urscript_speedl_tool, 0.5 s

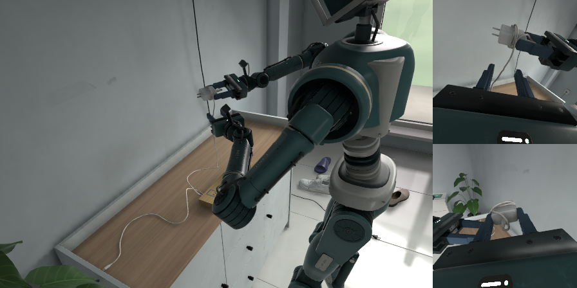R -44 417 1111, -89 1 -45, -43 -29 85, 50. L -39 481 1045, -41 -2 91, 91 -2 41, 44. Base. Camera 809, -4 50 86, 100 8 0

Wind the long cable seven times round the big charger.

speedl(in_tool([0.000, 0.000, 0.000, 0.00, 0.00, 0.00]), a=5) # right
rq_move(161) # right
speedl(in_tool([0.058, -0.035, -0.017, -0.26, 0.26, -1.82]), a=5) # left
rq_move(152) # left
set_base([0.000, 0.000, 0.000])
